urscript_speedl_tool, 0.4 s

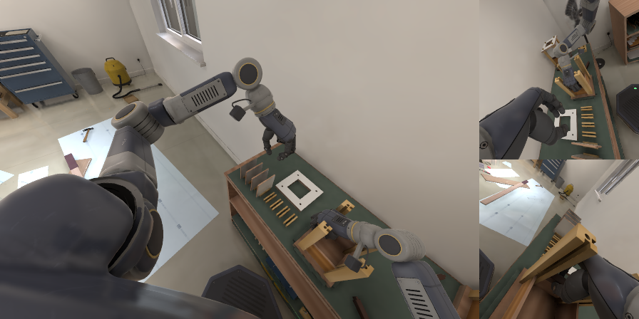R 287 610 177, -1 100 2, -56 -2 83, 11, tips 14 33 124, 23 59 125, 6 60 125, -10 43 56, -22 42 51. L 110 366 335, 0 100 0, -89 0 45, 20, tips 15 -29 124, 23 -64 125, 6 -64 125, -10 -41 66, -22 -39 60. Base. Camera 753, 0 76 65, 100 0 0

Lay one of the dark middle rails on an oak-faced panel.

speedl(in_tool([-0.001, 0.000, -0.030, 0.00, 0.00, 0.00]), a=5) # right
rq_move(217) # right
set_thumb([-0.004, -0.042, 0.013]) # right
set_index([0.001, 0.025, 0.006]) # right
set_middle([0.002, 0.024, 0.008]) # right
set_ring([0.000, 0.000, 0.000]) # right
set_little([0.000, 0.000, 0.000]) # right
speedl(in_tool([0.000, 0.000, 0.000, 0.00, 0.00, 0.00]), a=5) # left
rq_move(202) # left
set_thumb([0.000, 0.000, 0.000]) # left
set_index([0.000, 0.000, 0.000]) # left
set_middle([0.000, 0.000, 0.000]) # left
set_ring([0.000, 0.000, 0.000]) # left
set_little([0.000, 0.000, 0.000]) # left
set_base([0.000, 0.000, 0.000])
